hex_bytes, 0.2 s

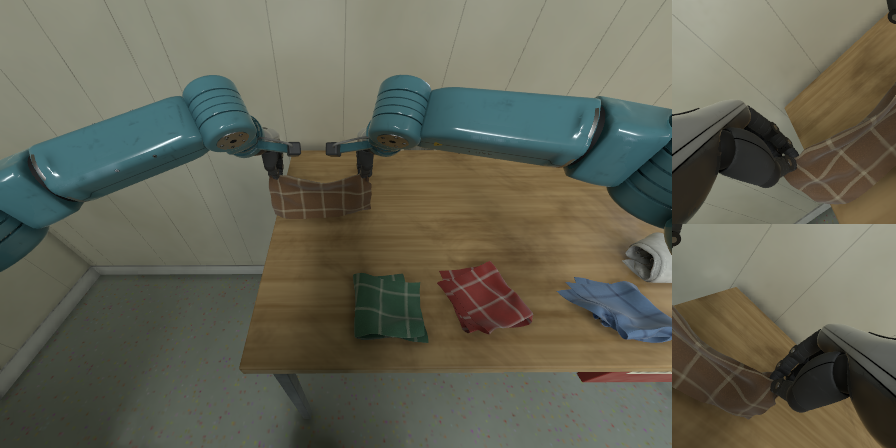R 63 294 447, 0 99 16, -2 -16 99, 0, tips 17 48 121, 22 57 125, 4 53 123. L -131 293 444, 0 99 16, 2 16 -99, 0, tips 15 -48 122, 22 -55 125, 4 -53 123. Base. Head 0 45. Camera 1227, 0 71 71, 100 0 0

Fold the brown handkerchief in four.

8548D07A17917F781FFFF8008008008008008008008008007A471F7A886F807819FFF800800800800800800800800800800800800800800
